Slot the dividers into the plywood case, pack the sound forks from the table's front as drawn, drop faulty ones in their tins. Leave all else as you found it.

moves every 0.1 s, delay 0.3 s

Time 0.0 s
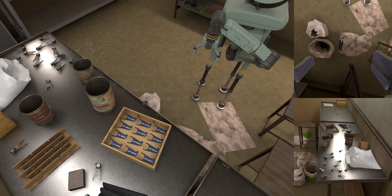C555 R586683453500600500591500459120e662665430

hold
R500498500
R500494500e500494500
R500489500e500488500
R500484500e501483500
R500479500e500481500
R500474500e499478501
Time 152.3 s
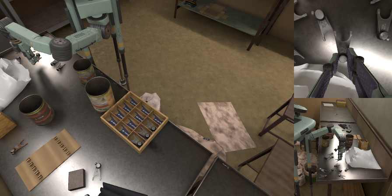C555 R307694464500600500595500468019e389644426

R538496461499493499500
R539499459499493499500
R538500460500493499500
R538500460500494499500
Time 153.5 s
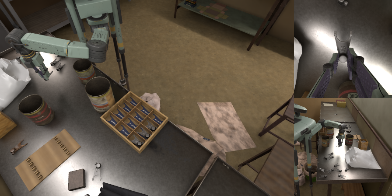C555 R349686419502600498600498496019e437644422

R537499460498494499500
R538500460498493499500
R538500461499493499500
R538499460499493499500
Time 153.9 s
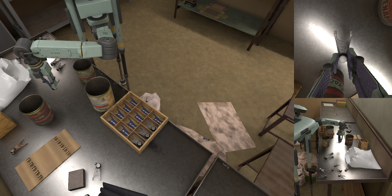C555 R368686399503600497600497508019e452642427

R537500460499494500500
R538500460498493500500
R537500461498493499500
R538499459498493499500
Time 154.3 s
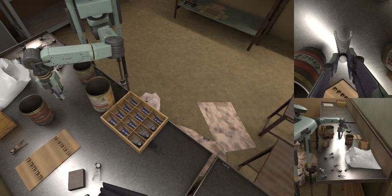C555 R383686383505600497598496517019e457643429

R537500460499494499500
R537500460499493499500
R538500460498493500500
R537499460498494500500
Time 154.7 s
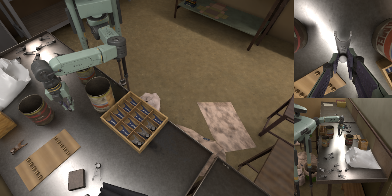C555 R399686365505600496596496527019e460644429

R539499461498493499500
R540500464498493499500
R543500469498493499500
R546499473497492499500
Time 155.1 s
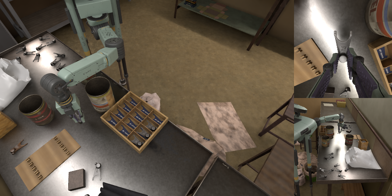C555 R418686346506600496592496538019e454645426

R550499480497492499500
R551499488498492499500
R553499497498491499500
R553500504498492499500
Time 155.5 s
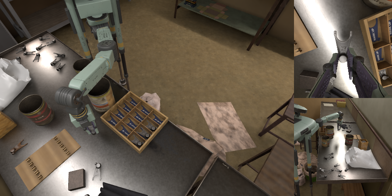C555 R436686334507600494588497547019e447646424

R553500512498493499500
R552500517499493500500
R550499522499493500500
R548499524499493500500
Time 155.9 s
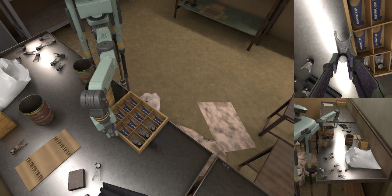C555 R459686332509599493581497558019e448647424

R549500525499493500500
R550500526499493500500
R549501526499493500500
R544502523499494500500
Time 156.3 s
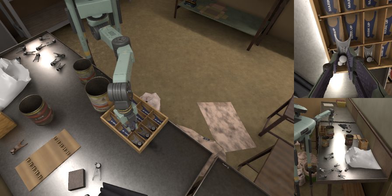C555 R481686340510599492575498566019e468646433

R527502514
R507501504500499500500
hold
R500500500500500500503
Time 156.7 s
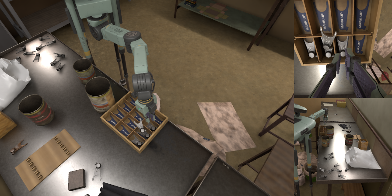C555 R502686351511599491568499574010e481646444

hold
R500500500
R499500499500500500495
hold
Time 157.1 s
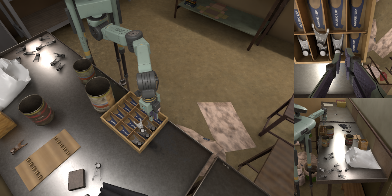C555 R504687352511599491567500574011e482646445

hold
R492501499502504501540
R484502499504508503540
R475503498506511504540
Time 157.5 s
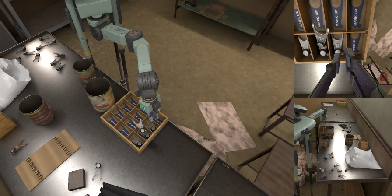C555 R504686352511599491567500574009e482646444

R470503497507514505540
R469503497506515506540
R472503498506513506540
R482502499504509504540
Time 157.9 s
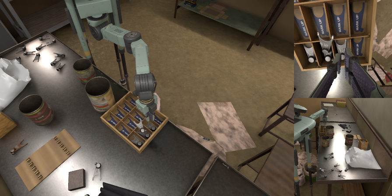C555 R498687352506600495574499567007e479647442

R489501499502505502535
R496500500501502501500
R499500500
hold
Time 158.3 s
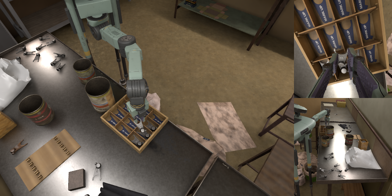C555 R486688351499600503586500552025e472648436

hold
hold
hold
R500504501502500498500
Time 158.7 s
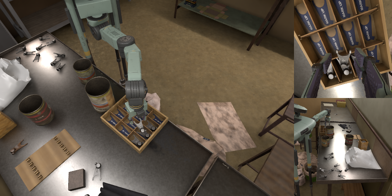C555 R485689351498600503587500550052e471648435

R500507502503501496495
R499510501503501497500
R499511501502500498500
R500509501
R500506501
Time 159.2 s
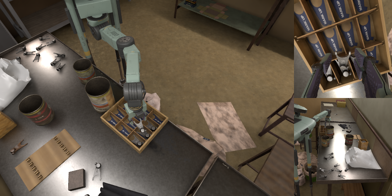C555 R485691351501600506587496549051e471649435

R500503500
hold
hold
R500500500500500500484
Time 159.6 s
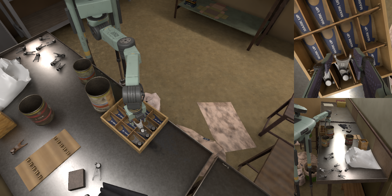C555 R485694351502600508587494549047e471650435

hold
hold
hold
hold
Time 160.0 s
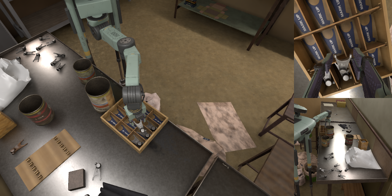C555 R485694351502600508587494549043e471650435

hold
hold
R500500500500500500490
hold
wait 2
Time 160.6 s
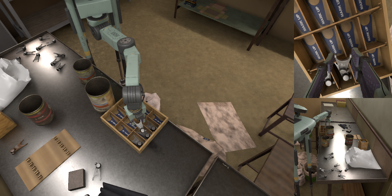C555 R485694351502600508587494549038e471650435

hold
R500495500
R500490500
R500483500499499499500
R499479500497497498500
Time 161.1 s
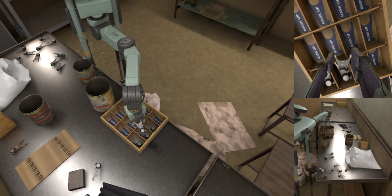C555 R485694351502600508587494549038e471650435

R494477499496494496500
R486479497495491495500
R473488495494490494500
R463499493494490494500
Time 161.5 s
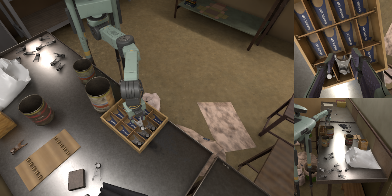C555 R485686351504600505585494552038e471647435

R457504492494490494500
R456504491493490495500
R456504492493490495500
R457504492493490495500
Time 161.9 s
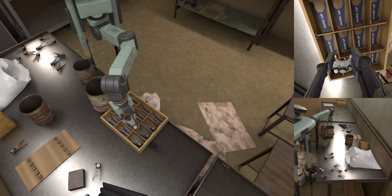C555 R472683349513599498575491565038e473643438

R456504492493490495500
R455504492492489495500
R457505492492490495500
R459506492492491495500
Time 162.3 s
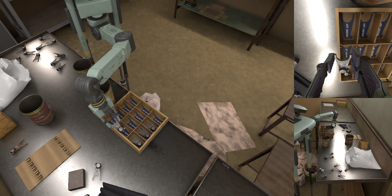C555 R453685345522597490564493577038e469642436

R468512494494492497500
R477518496495495498500
R488523498
R495524499499499500500
